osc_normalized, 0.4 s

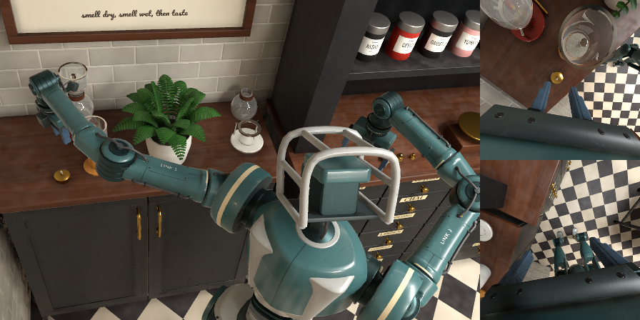R 415 38 278, 0 0 -100, 0 -100 0, 110. L -48 777 189, 10 -2 -99, -15 -99 0, 36. Base. Camera -652 -120 1315, 59 30 -75, 58 -80 14

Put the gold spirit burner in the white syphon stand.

[0.000, 0.000, 0.000, 0.000, 0.000, 0.000, -1.00, -0.110, 0.020, -0.392, 0.014, -0.065, 0.753, 0.34, 0.000, 0.000, 0.000]
